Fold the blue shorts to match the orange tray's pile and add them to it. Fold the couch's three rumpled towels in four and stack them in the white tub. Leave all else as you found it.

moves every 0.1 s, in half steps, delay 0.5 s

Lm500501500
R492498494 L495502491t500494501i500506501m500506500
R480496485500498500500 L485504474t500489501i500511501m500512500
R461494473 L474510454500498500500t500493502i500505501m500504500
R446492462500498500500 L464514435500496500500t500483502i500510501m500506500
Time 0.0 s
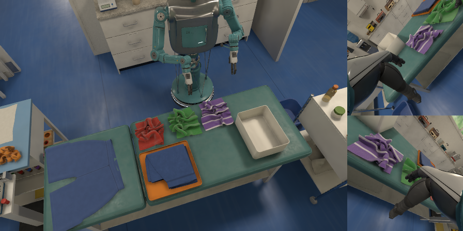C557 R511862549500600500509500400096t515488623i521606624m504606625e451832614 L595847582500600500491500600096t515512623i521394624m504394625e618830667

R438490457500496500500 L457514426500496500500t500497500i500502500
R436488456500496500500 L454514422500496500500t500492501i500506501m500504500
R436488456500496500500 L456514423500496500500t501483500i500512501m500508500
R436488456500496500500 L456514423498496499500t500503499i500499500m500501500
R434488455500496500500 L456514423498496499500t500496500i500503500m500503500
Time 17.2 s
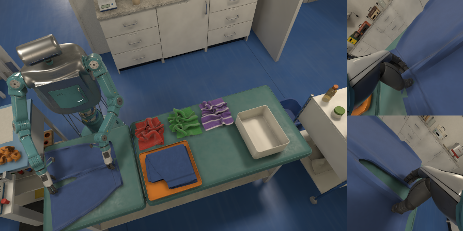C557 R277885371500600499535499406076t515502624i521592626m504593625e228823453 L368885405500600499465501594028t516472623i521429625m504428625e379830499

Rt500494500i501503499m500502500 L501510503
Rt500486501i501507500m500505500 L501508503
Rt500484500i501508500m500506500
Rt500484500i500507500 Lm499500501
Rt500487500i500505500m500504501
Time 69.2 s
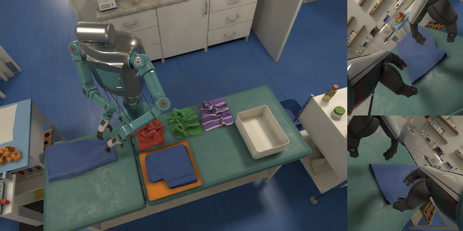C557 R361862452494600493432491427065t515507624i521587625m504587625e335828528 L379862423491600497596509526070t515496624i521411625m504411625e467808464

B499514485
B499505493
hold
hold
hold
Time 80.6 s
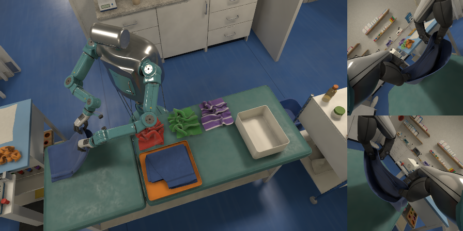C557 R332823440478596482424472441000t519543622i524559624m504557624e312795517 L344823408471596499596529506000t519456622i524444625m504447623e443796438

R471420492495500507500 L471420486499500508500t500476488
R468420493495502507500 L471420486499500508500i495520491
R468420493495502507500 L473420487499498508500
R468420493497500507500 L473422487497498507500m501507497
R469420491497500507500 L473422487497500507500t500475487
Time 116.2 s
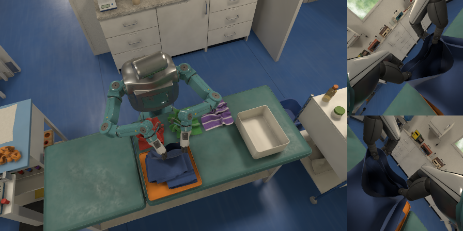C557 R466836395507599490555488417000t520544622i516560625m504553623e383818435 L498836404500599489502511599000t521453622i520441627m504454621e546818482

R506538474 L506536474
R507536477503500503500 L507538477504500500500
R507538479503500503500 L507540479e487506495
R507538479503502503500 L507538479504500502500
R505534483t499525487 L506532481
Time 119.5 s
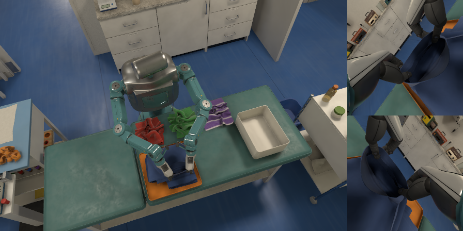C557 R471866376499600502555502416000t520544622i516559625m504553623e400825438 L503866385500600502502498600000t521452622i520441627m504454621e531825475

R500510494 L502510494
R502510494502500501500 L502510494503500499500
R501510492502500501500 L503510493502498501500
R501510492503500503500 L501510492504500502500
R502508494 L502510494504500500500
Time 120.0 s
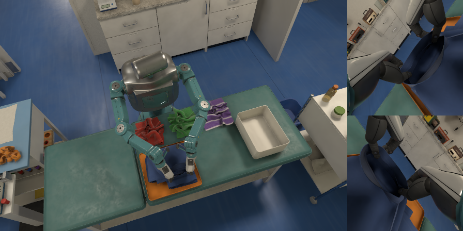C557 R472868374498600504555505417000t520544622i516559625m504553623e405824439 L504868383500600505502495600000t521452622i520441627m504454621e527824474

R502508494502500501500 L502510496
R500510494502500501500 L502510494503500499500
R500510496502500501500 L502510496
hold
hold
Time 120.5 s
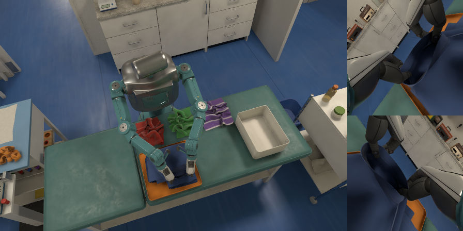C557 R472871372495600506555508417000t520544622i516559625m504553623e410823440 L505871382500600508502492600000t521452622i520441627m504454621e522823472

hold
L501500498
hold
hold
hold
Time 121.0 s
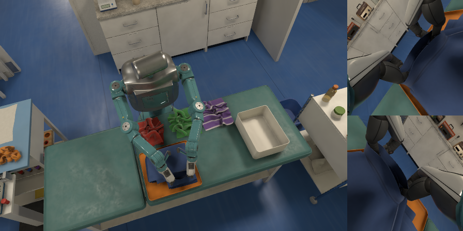C557 R472873371495600508555509417000t520544622i516559625m504553623e412823441 L505873381500600510502490599000t521452622i520441627m504454621e520823471

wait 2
R508502497t499524488i504478491 L496500490t498478488i499526489m500501500
R514502493498500499500t498515493i504483494m500498499 L490502483496500500500t496487493i500519492m500497501
R514500493494500498500t495497500i503495498m500506501 L489500485494500500500t494506500i500505497m500488504
R509500495493500497500t492491502i500499500m500506502 L498502490492500499500t493510502i499503498m500489504
R505500493493500495500t492484502i500505500m500512502 L499500491491500501500t493517503i499497499m500485504
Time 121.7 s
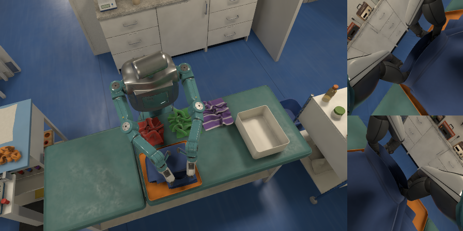C557 R472873371495600508555509417000t520544622i516559625m504553623e412823441 L505873381500600510502490600000t521452622i520441627m504454621e519823471

R503500493492500494500t494490501i501503500m500505501e477506493 L501500492489500500500t495512503i500498500m500493502
R503498493490500494500t496487500i501508499m500507500 L501498492487500501500t497514501i500492500m500492501
R503498493488498493500t498493500i500502500m500501500 L501498492487500501500t499503500i500498500m500499500
R504498491489500491500t499489499i500506500m500506500 L501500492487500501500t500505500i500493500m500494500
R505498489487500490500t500494499i500502500m500503500 L503498488485500500500t501500499i500499500m500499499
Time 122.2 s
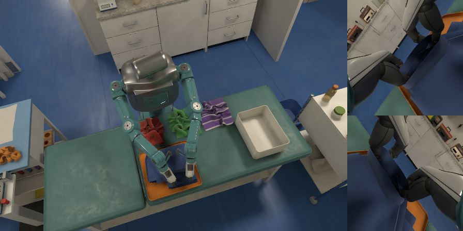C557 R475873370497600504555505416006t517538624i521559625m504558625e415822442 L503873377501600505502495600002t517460623i521442625m504444624e516822470

R505498487487500490500t501491499i500506500m500507500 L504496486483500499500t501505500i500493500m500493500
R504498486487500490500i500505500 L504496484483500499500t501506500i500494500m500493500
R504498484487500490500 L502498484484500502500m500494500
R505498483486500492500t501501501 L505498483484500502500t500503500
R503498482486500492500t501505501 L507498483483500499500
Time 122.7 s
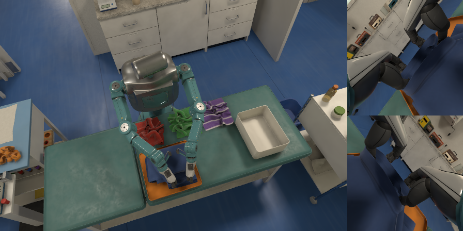C557 R476872367504600493555492417032t513520624i521567625m504568625e408825440 L504873374500600492502508600024t514473625i521434625m504434625e522826473

R503498482486500492500t501506501 L507498483483500499500
R504496484487500490500 L505496483485500500500
R504496484489500491500 L505494483487500501500
R504494484490500494500 L504494484487500501500
R504492484490500494500 L504492484487500501500
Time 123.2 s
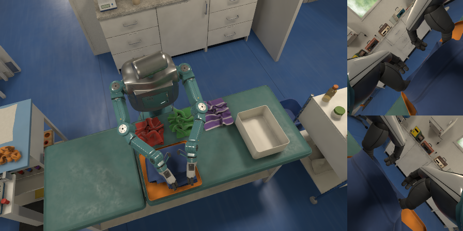C557 R478872363511598482554479418041t514516624i521572625m504572625e405828440 L505872370500598479502521598035t515478625i521428625m504428625e524829474

R504484486492500494500 L505484487489500500500
R503476488493500495500 L502476490492500499500e507488499
R501460492493500497500 L502462494494500500500e513482499
R501450498494500498500 L503450499494500500500
R498438506 L500438504
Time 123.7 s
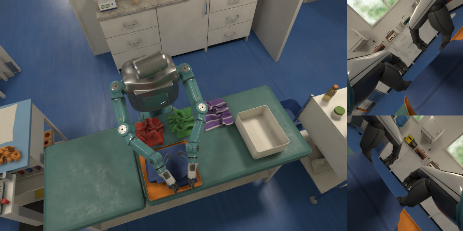C557 R479870357519594471551465422036t515521624i521572625m504572625e404830440 L506870365500594465501535594035t515478624i521428625m504428625e525831475

R498434510 L496434509
R496440514e478470491 L494438515
R496450516 L495452517
R495472511 L497470512
hold
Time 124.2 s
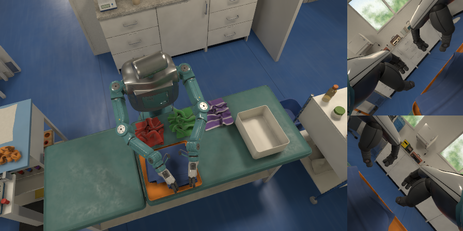C557 R479859356521592466550460423036t515521624i521572625m504572625e402827438 L507859363500591459502541591035t515479624i521428625m504428625e528827475

hold
hold
hold
R495502513504500502500 L502504510504500500500
R487506525507500503500 L503508523508500501500
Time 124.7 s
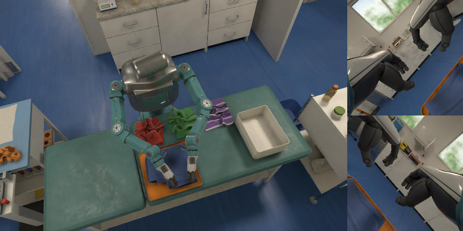C557 R478849359521592466550460423036t515521624i521572625m504572625e398822437 L506849366500591459502541591035t515479624i521428625m504428625e532824476

R481514535512500507500 L506516537514500502500
R477518540515500511500 L507522544520502500500
R477522540517498511500 L506526542522502500500
R482524534517498511500 L505528535522500500500
R488528523518500510500 L505532524522500500500
R492530514518500510500 L505534515522500500500
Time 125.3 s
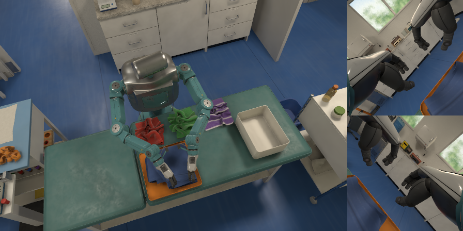C557 R476850362520593469551464422036t515521624i521572625m504572625e394823437 L506850370500593463501537593035t515479624i521428625m504428625e535825477

R496534505517500511500 L501538507520500500500
R501536498515500511500 L499540502518500499500
R504540495513500510500 L498546499517500501500
R503540493513500510500 L501546498515500500500
R502526496 L501530498509500499500
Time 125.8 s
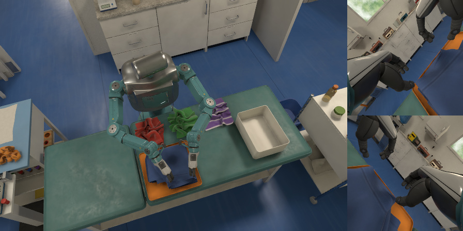C557 R472856371511598484554480418036t515521624i521572625m504572625e391824437 L508858379500598481502519598035t515479624i521428625m504428625e537825478

R501508498 L498512499
hold
R500500500 L500500500
hold
R500504500 L500502500
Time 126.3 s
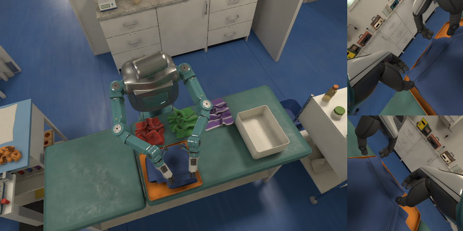C557 R471866371502600497555496417036t515521624i521572625m504572625e400824438 L508869380500600497502503600035t515479624i521428625m504428625e530826475

R501508498502500501500 L500504500
R502510496 L501508498502500501500
R502510496 L501508498
R500512496 L501508498
R499512497 L501508498501500498500
R501512498502502501500 L501508498
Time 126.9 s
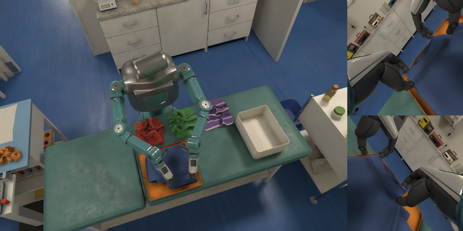C557 R471867371502600497555497417036t515521624i521572625m504572625e400824438 L508870380500600497502503600035t515479624i521428625m504428625e530826475

R500512496 L500508500503500499500
R502510496502500501500 L502510501
R501512498 L501508498
R501512498 L501508498
R500512496 L501508498
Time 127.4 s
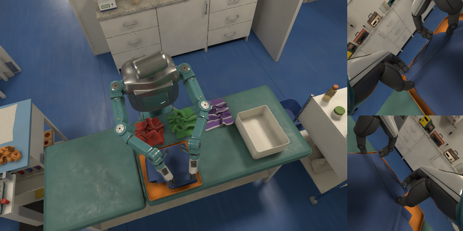C557 R472870370501600498555497417036t515521624i521572625m504572625e402825438 L508872380500600498502502600035t515479624i521428625m504428625e529827475

R500510496502500501500 L501508498
R502510496 L501508498502500501500
R502512496 L501510498
R500512496 L501510498
R500500500 L500500500
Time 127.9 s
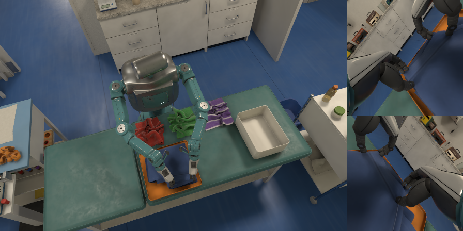C557 R472873370501600499555499416036t515521624i521572625m504572625e404826439 L508874380500600499502501600035t515479624i521428625m504428625e528827474

hold
Rt500502500
hold
hold
Rt500502499
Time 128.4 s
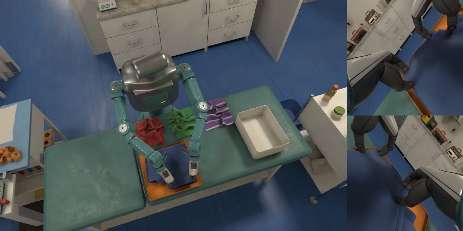C557 R472875369501600500555500416038t515520625i521572625m504572625e406826439 L509876379500600500502500600035t515478624i521428625m504428625e526827474

hold
R498490499t500502499 L500486500498500499500
R498472499496500498500t500502500 L502468501
R496450500494500498500 L501448503494500500500
R493436501493502497500 L500436506492498499500
R489434506494504498500t500499500 L502432512494496500500
R486438512496506498500 L501436518497494501500
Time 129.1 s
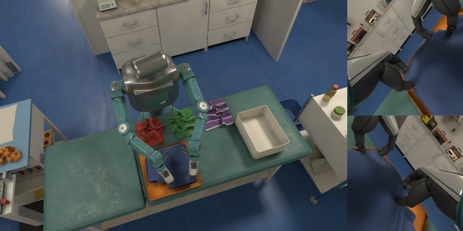C557 R472874369500600500555500416036t515521624i521572625m504572625e405826439 L508875379500600500502500600035t515478624i521428625m504428625e527827474

R480442517496508498500 L502442527497492501500
R473446528499508497500 L502444538498492499500
R467448538499508497500e444484494 L501446550498492499500
R461450547498508499500 L499448558498492499500
R456454558498508499500 L500454567497492501500e549488529
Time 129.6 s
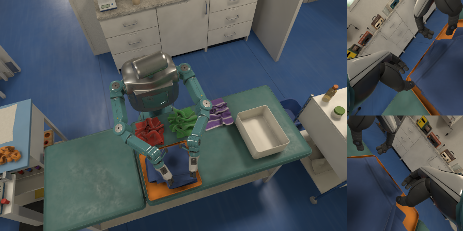C557 R470862370502600496554495416035t515523624i521572625m504572625e400822437 L509862380501600495501505600035t515478624i521428625m504428625e532824476

R451460564500506500500 L499460575499494502500e550488532
R450466562500506500500 L501468576500494500500
R455472557500506500500 L498474571500494500500
R463482547 L499484558500496500500
R474490537502504501500 L499490543502496501500
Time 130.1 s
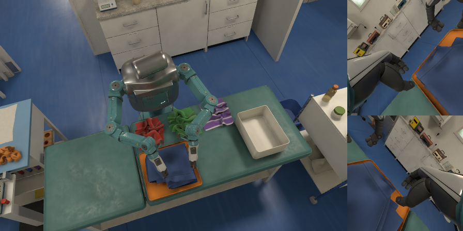C557 R462846379504600492546491412036t515521624i521572625m504572625e383818436 L509846393501600491493509599035t515478624i521428625m504428625e545820482

R484496522 L501496524502498501500
L501498509
hold
R500500500 L498500499
hold
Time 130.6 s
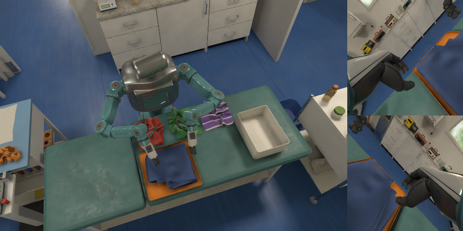C557 R450839394504599490542489410036t515521624i521572625m504572625e370818437 L509839411502599489488511599035t515478624i521428625m504428625e554819489

hold
hold
R500502500 L500502500
Re497492503 Le500494504
R500502500e497490507 L500502500e500492506
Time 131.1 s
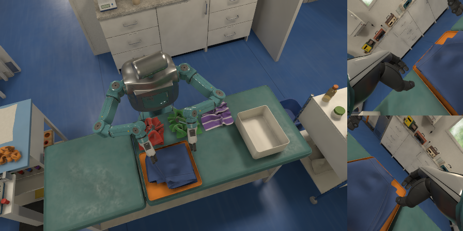C557 R449838396504600491541490409036t515521624i521572625m504572625e370818437 L509838413502600490487510599035t515478624i521428625m504428625e554819489

R500500500e496488509 Le496490509
Re498488510 L500504500e496488509
Re497486512 Le495484511
Re496484514 Le495484513
R500502500e498480516 Le494480515
Re498478516 L500502500e493478517
Re499476519 Le493476517
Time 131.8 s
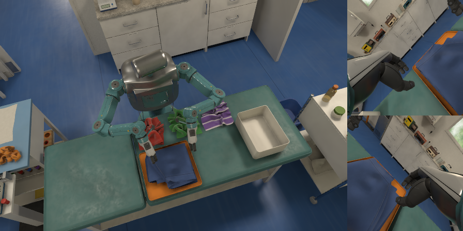C557 R449838396504600491541490409036t515521624i521572625m504572625e369815439 L509838413502600490487510599035t515478624i521428625m504428625e554817491

R500504500e499476519 Le490476518
Re499474519 Le490474518
Re500474520 Le491474516
Re501474518 Le489474515
Re501474518 Le489474515
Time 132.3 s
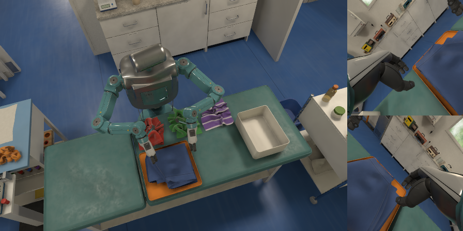C557 R449839395504600491541490409036t515521624i521572625m504572625e369810443 L509838413502600490487510599035t515478624i521428625m504428625e552812495

R500498500e501474518 Le489474515
Re503474519 Le488474514
Re503474519 Le488472514
Re504472517 Le486470512
Re504472517 Le486472512
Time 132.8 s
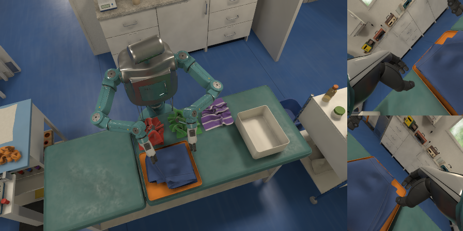C557 R449839395503600491541491409036t515521624i521572625m504572625e369804447 L509838413502600490487510599035t515478624i521428625m504428625e550806498

Re505476515 L500500500e487474510
R500498500e504480512 L500498500e490478509
Re502484510 Le491484507
Re503486508 L500498500e493486506
Le494488504
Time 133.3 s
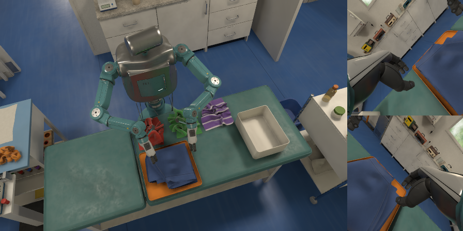C557 R449839395504600491541490409036t515521624i521572625m504572625e370795452 L509838413502600490487510599035t515478624i521428625m504428625e546797503

R502498501 L500498500
L500498500
hold
hold
hold
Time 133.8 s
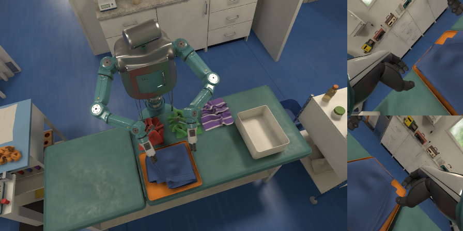C557 R449839395504600491541490409036t515521624i521572625m504572625e371792455 L509838413502600490487510599035t515478624i521428625m504428625e544793504

hold
hold
R506506516500506500500t500496500i500503500m500503500 L503506503500504500500t500502500i500497500m500498500
R516514535501514498500t500493500i500507500m500507500 L504514506502510501500t500508500i500492500m500492500
R526524557503522499500 L507524509503516499500t500509500i500491500m500491500
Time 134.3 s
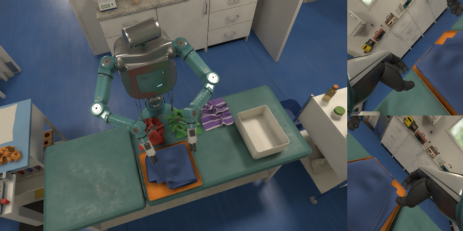C557 R449839396504600491541490409036t515521624i521572625m504572625e372791455 L509838413502600490487510599035t515478624i521428625m504428625e544792504

R532530568504528502500 L509530510504520500500
R537534576504530502500 L508534512504522500500
R537534576504532500500e549528512 L507534514504524500500
R537534578504532500500 L507534514504524500500
R537532576504532500500 L508532512504522500500
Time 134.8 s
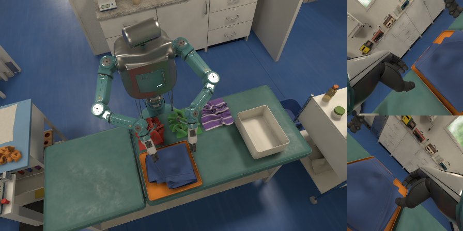C557 R452841402504600492532491406047t515516624i521578625m504578625e374794456 L510841414501600491494509599048t515484625i521422625m504421625e545793506

R537534578506532500500 L508534512504522500500
R536534576506532502500 L508534512504522500500
R536534576504532502500 L508534512504522500500
R536534576504530502500 L508532512504522502500
R532530568504526502500e558520533 L508530512502520501500
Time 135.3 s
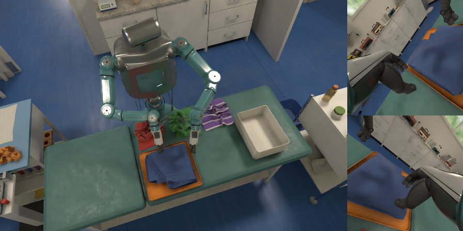C557 R462850422502600495504494400049t515515624i521579625m504579625e387802460 L512850417500600495514505599054t515488624i521419625m504418625e547795509

R526524557504522500500e549512529 L507526509503518499500
R519518543503518499500e537504520 L504518506503514499500
R513514531502514501500e528496510 L502512505502508501500
R508506516e517494501 L501508503502504501500
hold
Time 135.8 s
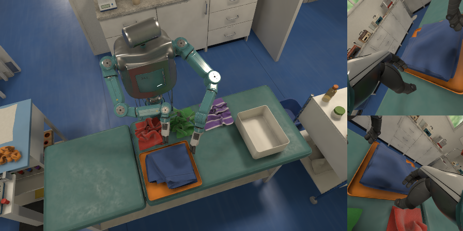C557 R471859442500600498477498403049t515515624i521579625m504579625e403811468 L514859421500600499534501594054t515488624i521419625m504418625e547797510

R500500500
L500498500
hold
B499501499
B497505496
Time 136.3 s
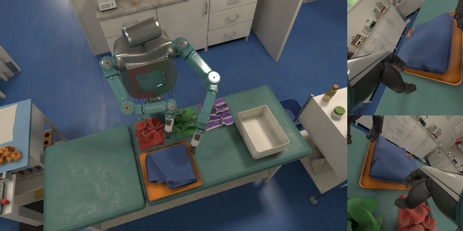C557 R474862449500600500467500406049t515515624i521579625m504579625e410810471 L515862422500600500541500591054t515488624i521419625m504418625e546798510

B494511491
B490517487
B487523483
B484528478
B481533474
B479538470
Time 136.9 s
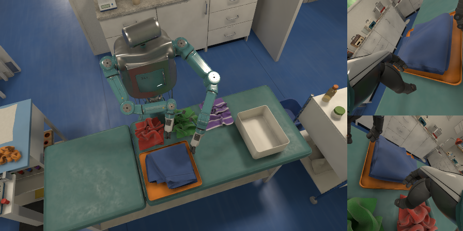C557 R474862449500600500466500406049t515515624i521579625m504579625e410810472 L514862422500600500541500591054t515488624i521419625m504418625e547797510

B476543467
B474547464
B472551461
R500500500 B471554458
B469557456
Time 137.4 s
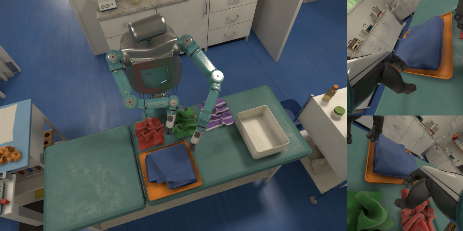C557 R477862459500600500459500409049t515515624i521579625m504579625e416810489 L515862428500600500549500587054t515488624i521419625m504418625e556797513

B468559454
B467561453
B467562452
B467563452
B466563451
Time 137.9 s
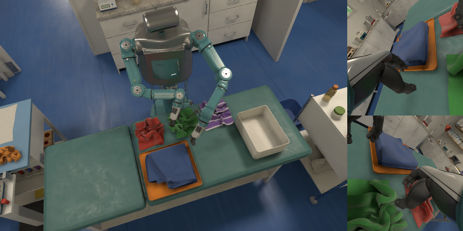C557 R485862475500600500446500416049t515515624i521579625m504579625e429811514 L518862439500600500561500579054t515488624i521419625m504418625e572797517

B466563451
B467562452
B468561454
B469558456
B470555457
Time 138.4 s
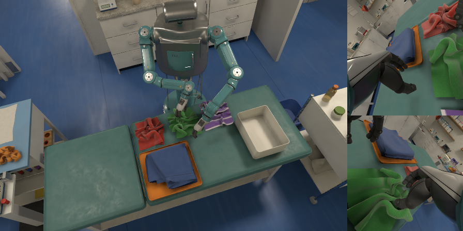C557 R498862493500600500431500427049t515515624i521579625m504579625e450811542 L524862451500600500574500567054t515488624i521419625m504418625e591797519

B471552459
B473549462
B475545465
B477541468
B480536472
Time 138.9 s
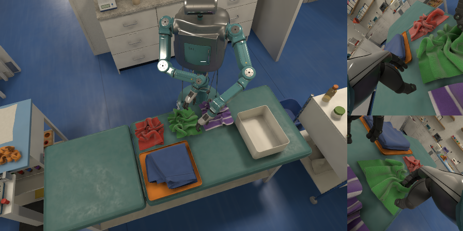C557 R514862508500600500419500441049t515515624i521579625m504579625e475811564 L532862462500600500585500552054t515488624i521419625m504418625e609797517

B483531476
B486525480
B488520485
B491514489
B495508493
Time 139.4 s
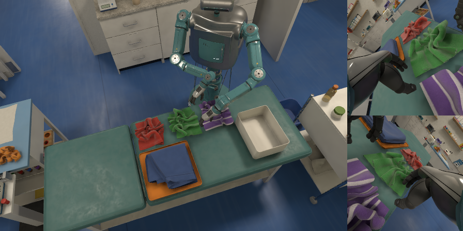C557 R527862517500600500412500452049t515515624i521579625m504579625e496811578 L539862470500600500592500540054t515488624i521419625m504418625e623797513

hold
hold
hold
hold
R500502500t500501500 L500502500t500498500i500501500
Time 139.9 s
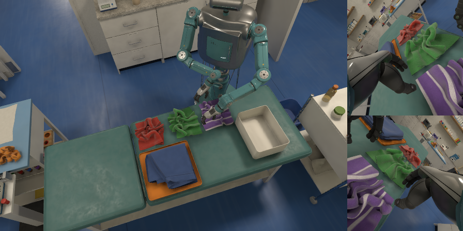C557 R534862521500600500409500458049t515515624i521579625m504579625e505810583 L543862473500600500594500534054t515488624i521419625m504418625e628797511

R494510498i500499500m500499500 L496510498t500499500m500501500
R490520498501500498500e492496499 L492520499501500498500t500491500i500505500m500503500
R486530496502500496500e488492497 L488530497502500496500t500498500i500502500m500502500
R483538495502500494500m500499500e493498501 L488540497502500494500t500495500i500503500m500502500
R487544495502500494500e500508506 L490544498t501486498i500510499m500506499
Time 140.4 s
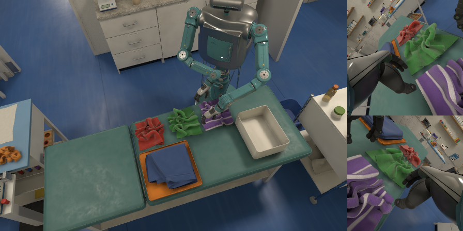C557 R534862521500600500409500458049t515515624i521579625m504579625e505810583 L542862473500600500594500534054t515488624i521419625m504418625e628797511

R493546497502500494500 L493546497500500496500t500499500i500502500m500501500
R498544499 L496546498t500504500i500499500m500501500
R502544501 L498544499
R506540502 L500540500
R508534501 L500534500i500499500
